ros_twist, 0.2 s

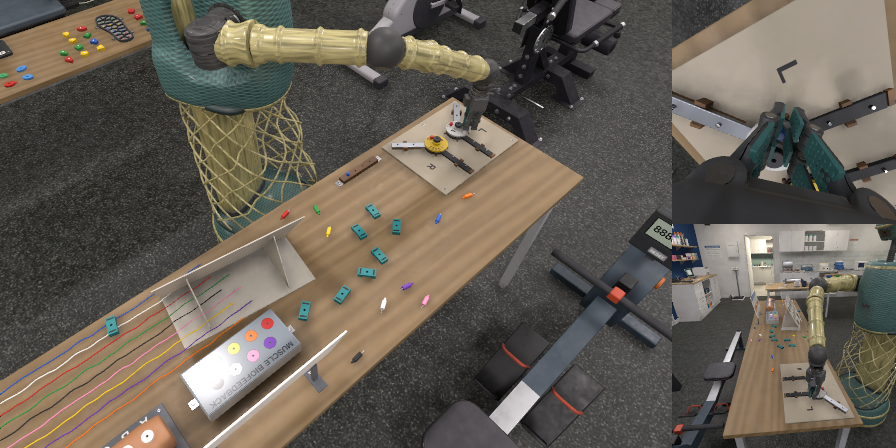R 835 255 54, 0 0 -100, 42 -91 0, 10. Base. Camera 948 -1230 1232, -25 56 -79, 91 42 0

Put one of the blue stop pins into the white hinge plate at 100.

twist: {linear: {x: 0.000, y: 0.000, z: 0.000}, angular: {x: 0.00, y: 0.00, z: 0.00}}
gripper: {position: 0.020}
cmd_vel: {linear: {x: 0.000, y: 0.000}, angular: {z: 0.00}}
